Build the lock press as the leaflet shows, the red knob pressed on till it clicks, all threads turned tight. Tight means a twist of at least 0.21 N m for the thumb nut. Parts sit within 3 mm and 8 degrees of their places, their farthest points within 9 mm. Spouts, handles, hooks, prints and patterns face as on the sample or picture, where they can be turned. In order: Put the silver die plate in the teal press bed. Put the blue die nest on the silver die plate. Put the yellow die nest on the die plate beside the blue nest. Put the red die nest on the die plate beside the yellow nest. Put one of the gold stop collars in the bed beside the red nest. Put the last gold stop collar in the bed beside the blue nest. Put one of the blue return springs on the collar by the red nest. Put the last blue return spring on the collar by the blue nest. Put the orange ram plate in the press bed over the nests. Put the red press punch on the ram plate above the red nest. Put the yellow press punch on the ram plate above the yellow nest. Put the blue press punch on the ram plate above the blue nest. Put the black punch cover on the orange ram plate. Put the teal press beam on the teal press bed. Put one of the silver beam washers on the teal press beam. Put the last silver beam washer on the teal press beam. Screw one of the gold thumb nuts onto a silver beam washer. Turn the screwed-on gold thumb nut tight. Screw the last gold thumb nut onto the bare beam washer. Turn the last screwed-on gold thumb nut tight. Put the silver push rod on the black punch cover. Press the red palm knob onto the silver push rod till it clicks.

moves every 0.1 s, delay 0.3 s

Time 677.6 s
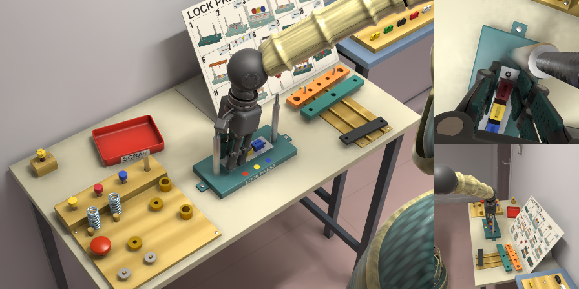C545 R508762507486599491439499579026e622648520

R501455498500500500516
R504452495499500501500
R509459491
R515476486499500501500
R513490480500500499500
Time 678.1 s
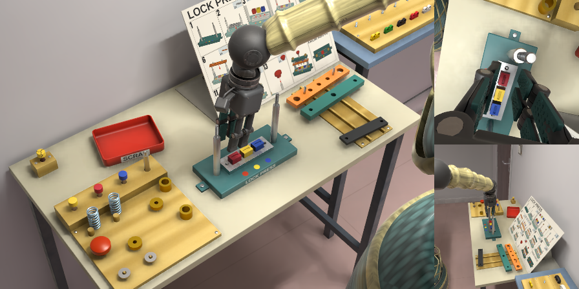C545 R510740506485598490439498579042e630640517

R506499476503500495500
R494504473507500489500e461482494
R481508472512500483500e436493499
R472509474514499481500e422503500
R471509478514499482500e422509497
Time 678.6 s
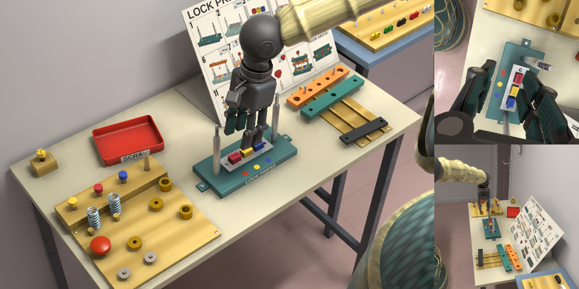C545 R513737495492600495439499579042e628633514

R472508480513500483500e424509492
R473507480513500483500e423501482
R472507479513500483500
R471508479513500483500
R474515482512499485500
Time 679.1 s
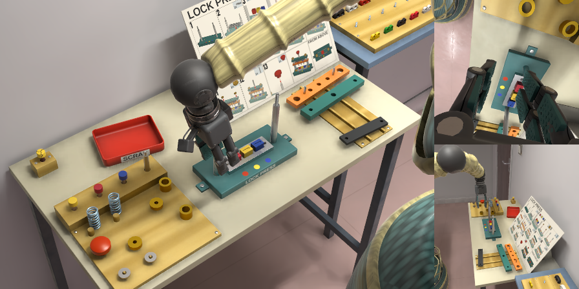C545 R499741483525595520438500579042e586635510

R479524485510499487500
R486528490507500491500
R493528494504500496500
R498519498
R500510500
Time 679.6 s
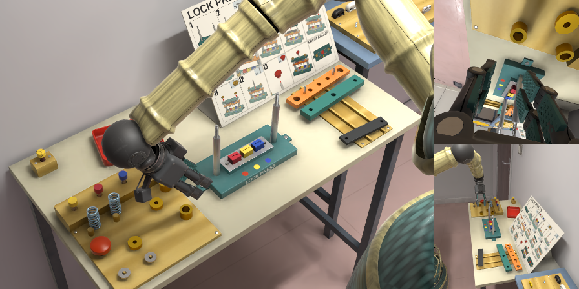C545 R486753474549578538438500579042e550640494

R500503500
hold
R500500500
hold
hold
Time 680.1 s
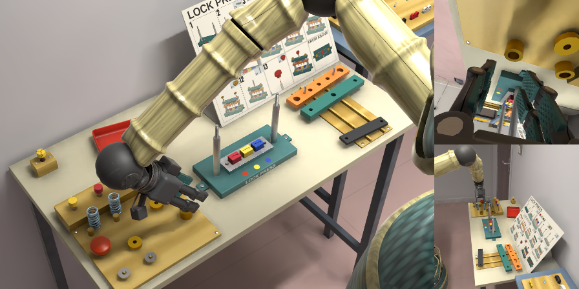C545 R486757474549578539438500579042e547643493

hold
R500504499
R500509499
R500513500
R500515500
R500513499
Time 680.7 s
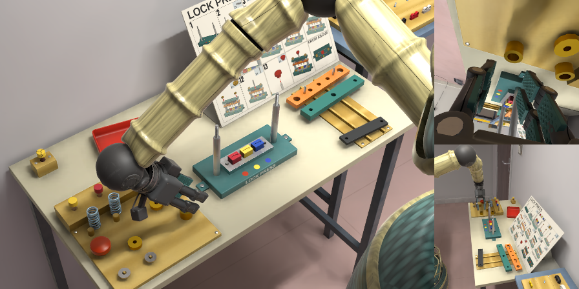C545 R486759474549578539438500578042e546644493

R500510500
R500505500
hold
R500500499500499500478
hold
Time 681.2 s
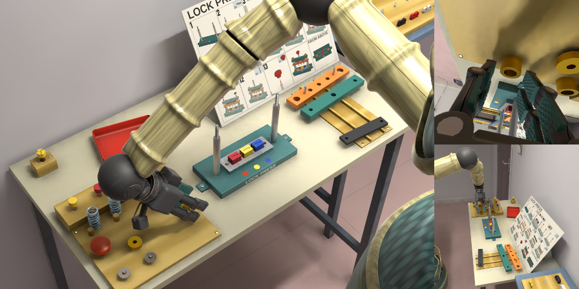C545 R486765474549578539438500579042e544648493

R500500500
hold
R500499500
R500494500
R500486500
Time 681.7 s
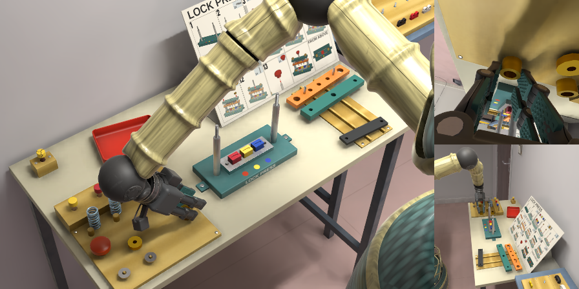C545 R486765474549578539437500578027e544648493

R501474502500500500490
R503464506
R507458512
R511458518
R514460524
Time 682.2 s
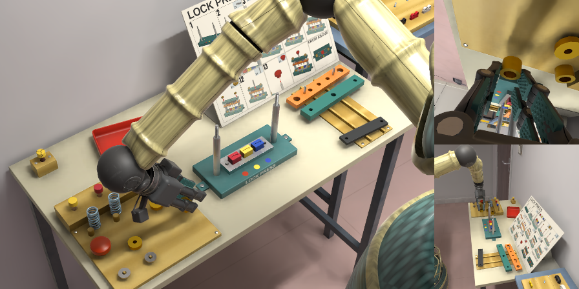C545 R486755475548578539437500578027e549641493

R517462527
R518464529
R517464530
R516465528e531486507
R515469525
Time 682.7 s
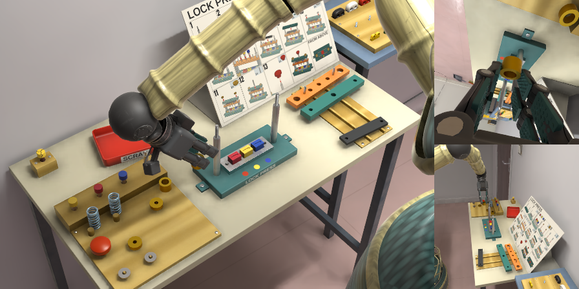C545 R494733488548578539437500578027e566628497

R512480521
R509492516
R504502509
R501507504
R500506501
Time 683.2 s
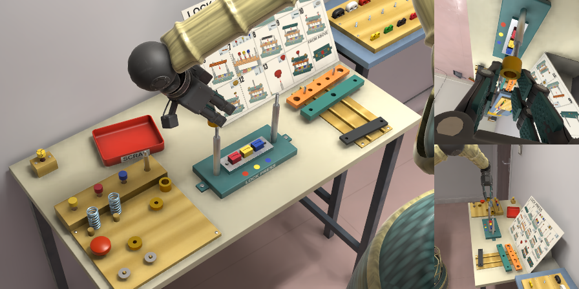C545 R502721501548578539437500578027e579622500

R500503499
hold
hold
R500500500
hold
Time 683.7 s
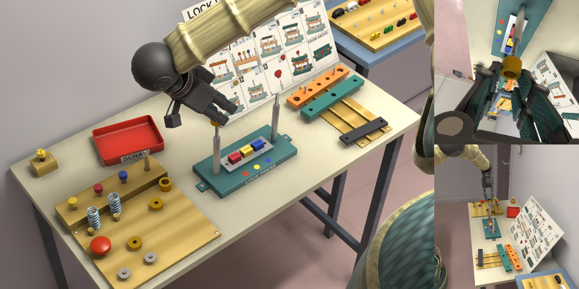C545 R502723502549578539437500578027e579623500

R500501500500501500500
R500505499
R500510499
R500517500
R500522500
R500520500
R500515500
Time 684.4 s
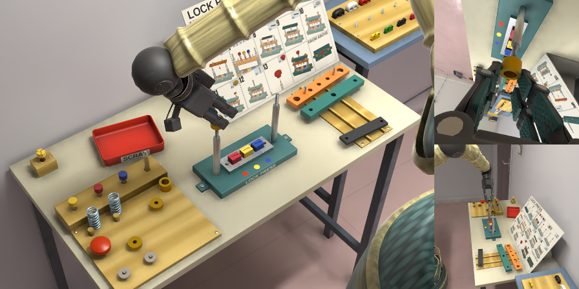C545 R502727502549578539438500579027e578626501

R500512499
R500512499
R500519500
R500527500
R500532500
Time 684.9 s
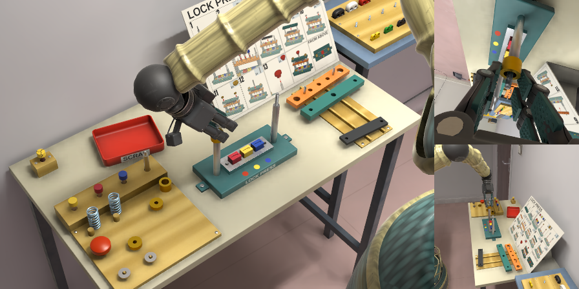C545 R502737502549578539438500578027e575630503

R499532500
R500532500
R500531500
R500526500
R500520500
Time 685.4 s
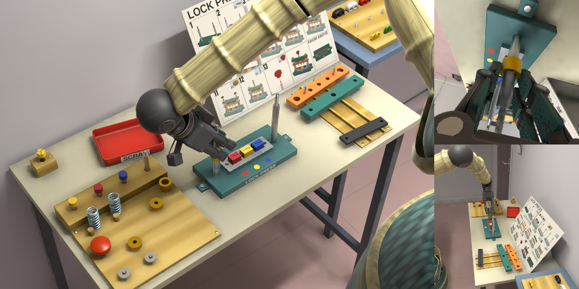C545 R502755502549578539438500578027e569639505

R500513500
R500507500
hold
hold
R500501500500500500510
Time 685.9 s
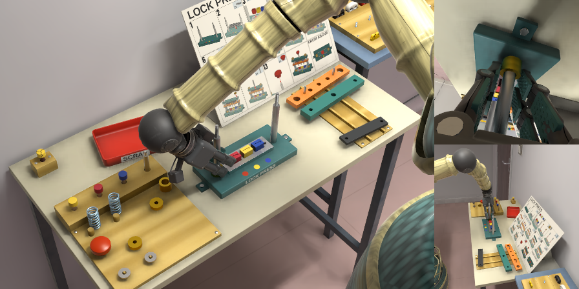C545 R502763502549578539438500578027e566645506

R500501500500500500509
hold
hold
R500498499
R500493499
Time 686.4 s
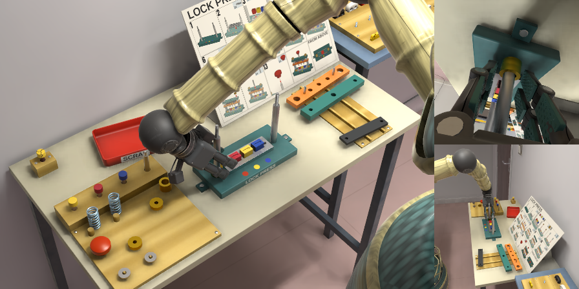C545 R502763502549578539438500578036e566645506

R500486500
R500473500e509486498
R500460499e514479497
R500452499e516474495
R500450500500501500500e515473493
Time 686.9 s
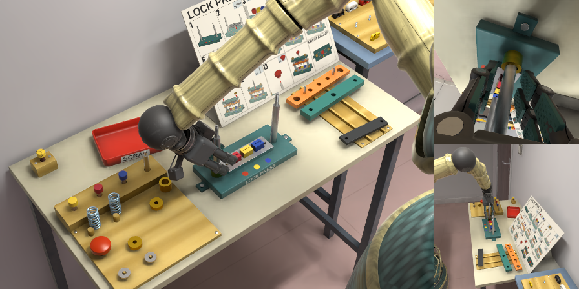C545 R502754502549578539438500578036e568641505

R498450499501503500500e512475491
R496454498500507499506
R491468496500515499500
R485484495500523499500
R481502493500530499500
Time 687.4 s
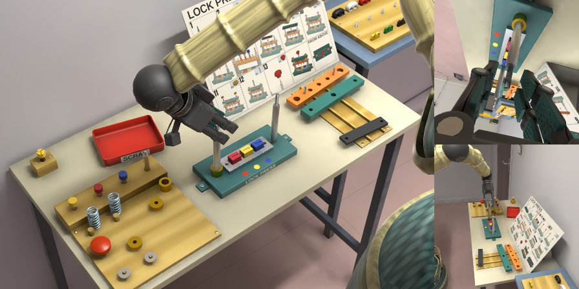C545 R501731501550578537442499581039e576628502

R478514492500535500500
R477518491500536500500
R478519491500536500500
R477519491501536500500
R477519491500536500500
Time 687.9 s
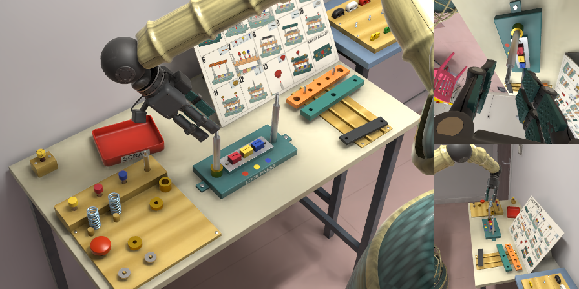C545 R491731497563578503495500600042e564635500

R476519491500537501500
R478521491500536501500
R480528492500531501500
R484534494500525501500e504529513
R490534496500516500500e507534515
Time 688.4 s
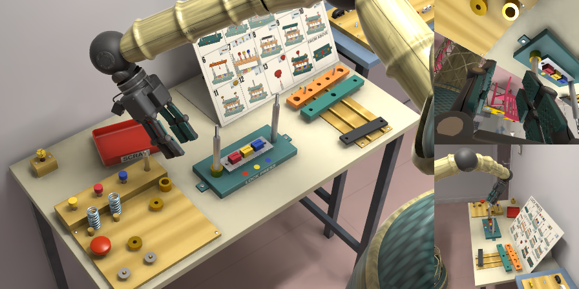C545 R478741492550578462560500580042e559648503

R496528499500507501500
R499518499500502501500
R500508499
R500503499
hold
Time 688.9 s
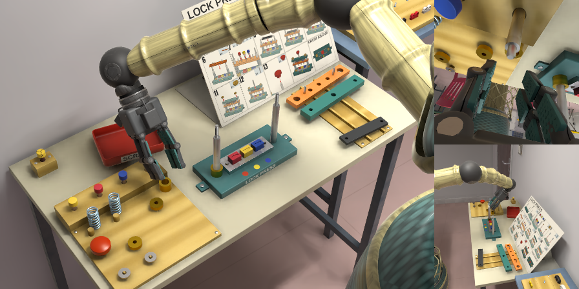C545 R473757491539578450579500562042e559661508

hold
hold
R500504500
R500509500
R500512500
R500513500
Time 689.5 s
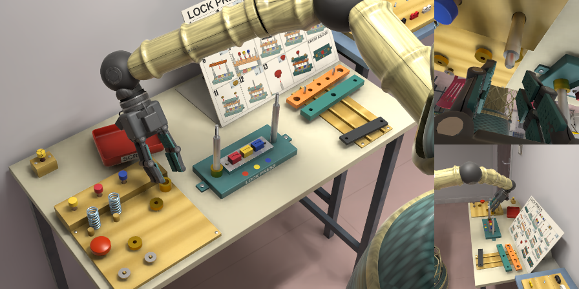C545 R473757491539578450579500562042e559662508

R500513499
R500510499501500501478
R500505500
hold
hold
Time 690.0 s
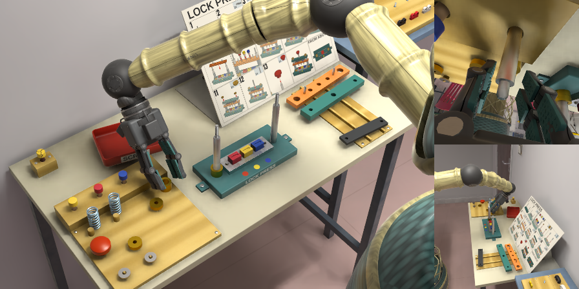C545 R473765491538578451579500562042e558666508

R500499500
R500493500
R500484499
R500470499500500500490
R501459500
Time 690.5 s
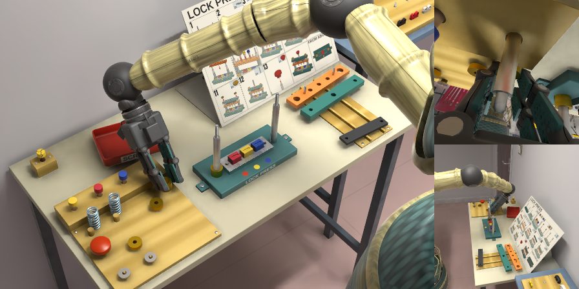C545 R473764491538578451579501562027e558665508

R504452502499498500500
R509450505499494499500
R518453510500489499500
R526458515500485499500
R535465519500481499500
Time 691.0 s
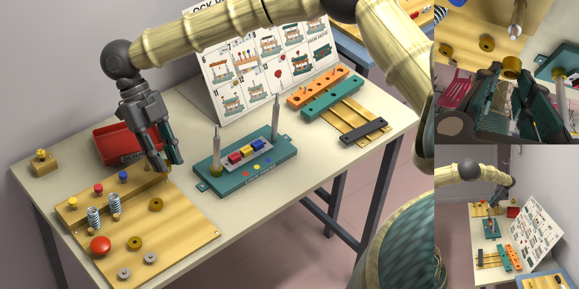C545 R474745491539578452577501564026e564653508

R540472523500477499500
R542477525500475499500
R543481525500474499500e527480502
R545485526500474499500e524468493
R546488527500474499500e522458485
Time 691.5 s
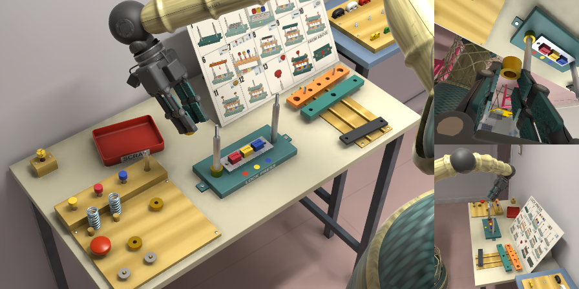C545 R494724503554579471547500588026e576640508

R546491527500473499500e526464488
R545494527500472500500e529466488
R546496528500473500500e534473492
R543496525501475499500
R535502520501479499500
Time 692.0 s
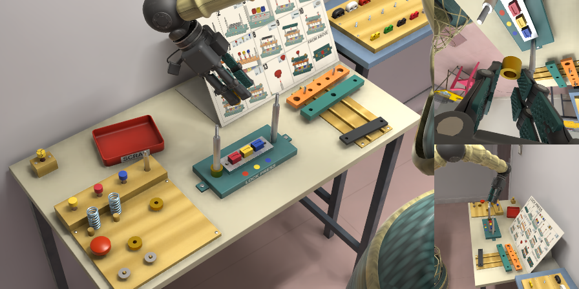C545 R516718516562578497504500600026e591622503

R525508515500485500500
R513511509500491500500
R505512503
R501509500
R500505500
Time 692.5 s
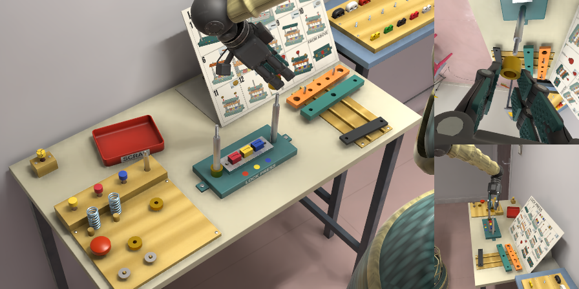C545 R535719527559578521467499594026e607618504

hold
hold
hold
R499504499499499500500
R500510499
